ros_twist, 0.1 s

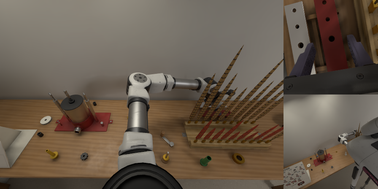R 693 -446 61, 1 -54 -84, -100 -3 0, 58. Base. Camera 251 1 618, 71 1 -70, 1 -100 0

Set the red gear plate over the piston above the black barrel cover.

twist: {linear: {x: 0.001, y: -0.003, z: -0.019}, angular: {x: 0.00, y: 0.00, z: 0.00}}
gripper: {position: 0.058}
cmd_vel: {linear: {x: 0.000, y: 0.000}, angular: {z: 0.00}}
